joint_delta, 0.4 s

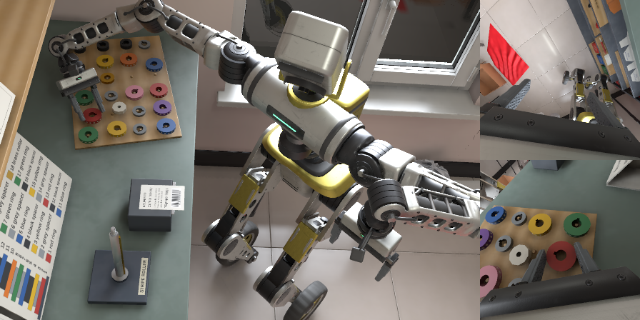R joints 92 87 -124 55 -32 89 -127, 305 -544 29, 11 70 -71, 99 -16 0, 54. L joints 12 105 23 125 124 -109 43, 260 337 285, 0 0 -100, 0 -100 0, 110. Torso joints 353. Base. Camera 914 493 1323, -49 -38 -78, -69 71 9

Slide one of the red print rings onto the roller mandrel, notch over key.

R580560605645389515678490 B500500500
